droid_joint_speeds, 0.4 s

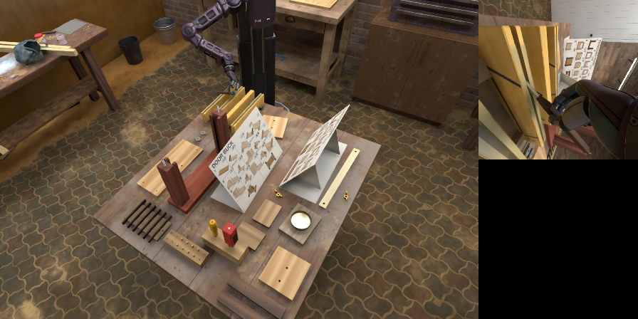R joints 52 72 -101 125 -22 -56 43, 435 -276 120, 55 -53 -64, 70 71 2, 9, tips 13 29 104, 20 51 105, 5 51 105, -8 35 48, -16 30 49. Torso joints 741. Base. Camera 1883 -404 1232, -64 6 -77, 18 98 -8

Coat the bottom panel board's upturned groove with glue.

[-0.09, -0.14, -0.17, 0.31, -0.16, -0.50, -0.01, 1.00, 0.000, 0.000, 0.000, 0.000, 0.000, 0.000, 0.000, 0.000, 0.000, 0.000, 0.000, 0.000, 0.000, 0.000, 0.000, -0.001, 0.000, 0.000, 0.000]
